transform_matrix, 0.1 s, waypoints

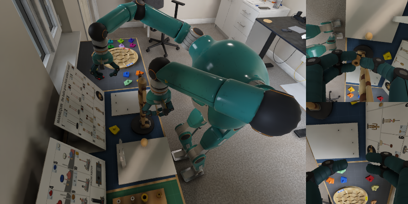R 559 -206 253, 0 -4 -100, 99 -17 1, 30, tips 0 -24 130, 12 22 131, -12 23 131. L 412 112 271, -5 -6 -100, 99 -11 -4, 5, tips 0 13 129, 12 -9 130, -12 -9 131. Base. Camera 606 513 822, -27 -62 -73, -93 35 4
right matrix: 0.168 0.986 0.001 0.559 0.985 -0.168 -0.037 -0.206 -0.036 0.008 -0.999 0.253; gripper: 0.030; thumb: 0.000 -0.024 0.130; index: 0.012 0.022 0.131; middle: -0.012 0.023 0.131
left matrix: 0.107 0.993 -0.049 0.412 0.992 -0.110 -0.062 0.112 -0.067 -0.042 -0.997 0.271; gripper: 0.005; thumb: 0.000 0.013 0.129; index: 0.012 -0.009 0.130; middle: -0.012 -0.009 0.131
base: 0.000 0.000 0.000

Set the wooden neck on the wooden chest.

right matrix: 0.168 0.986 0.001 0.559 0.985 -0.168 -0.037 -0.206 -0.036 0.007 -0.999 0.252; gripper: 0.031; index: 0.012 0.023 0.131
left matrix: 0.099 0.994 -0.051 0.415 0.993 -0.102 -0.066 0.036 -0.071 -0.044 -0.997 0.341; gripper: 0.000; thumb: 0.000 0.012 0.128; index: 0.012 -0.007 0.130; middle: -0.012 -0.007 0.130
